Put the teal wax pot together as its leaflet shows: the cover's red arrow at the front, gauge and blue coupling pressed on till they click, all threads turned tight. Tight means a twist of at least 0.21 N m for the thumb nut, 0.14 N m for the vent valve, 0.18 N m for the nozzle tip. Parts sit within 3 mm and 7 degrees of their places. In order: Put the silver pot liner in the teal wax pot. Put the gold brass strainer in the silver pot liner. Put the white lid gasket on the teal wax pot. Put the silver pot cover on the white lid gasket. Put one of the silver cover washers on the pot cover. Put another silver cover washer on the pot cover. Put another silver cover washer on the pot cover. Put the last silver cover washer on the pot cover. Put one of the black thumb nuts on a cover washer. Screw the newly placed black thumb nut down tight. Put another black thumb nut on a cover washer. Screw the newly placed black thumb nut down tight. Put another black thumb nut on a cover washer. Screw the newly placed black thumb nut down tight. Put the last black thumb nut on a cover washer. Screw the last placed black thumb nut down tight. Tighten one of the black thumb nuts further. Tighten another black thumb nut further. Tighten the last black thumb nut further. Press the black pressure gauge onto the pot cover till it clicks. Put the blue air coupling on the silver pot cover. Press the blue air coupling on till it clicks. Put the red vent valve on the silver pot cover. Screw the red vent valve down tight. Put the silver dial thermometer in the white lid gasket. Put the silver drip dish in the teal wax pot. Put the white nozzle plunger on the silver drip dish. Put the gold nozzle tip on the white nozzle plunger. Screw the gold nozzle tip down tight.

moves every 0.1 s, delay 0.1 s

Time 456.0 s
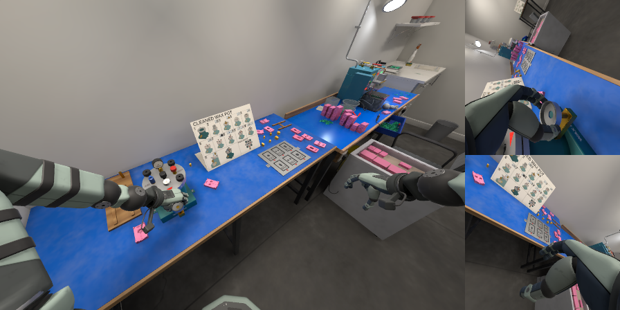C542 R598607316501600500491501600064t513501605i520578606m506578606r492534556e625559230 L445641326488598517418500442042t513488604i520434605m505435605r492464547e407532278

L499510500
L499510501
L500507501t499487498e497509504
L500505500e496507502
Le499504502
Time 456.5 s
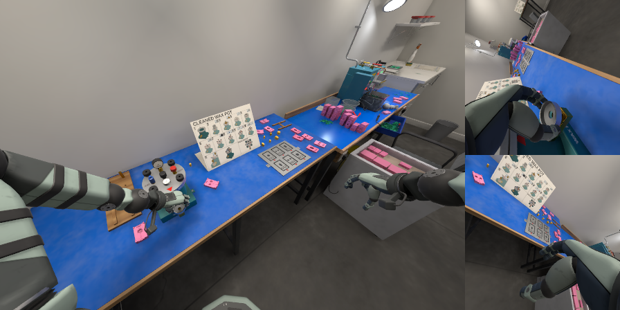C542 R598606316501600500491501600064t513501605i520578606m506578606r492534556e625558230 L445645327489598517418500442042t512489604i520434605m505434605r492464547e406537281

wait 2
L499500498
hold
L500501498t502486498
L500502498501500499500
L499502499
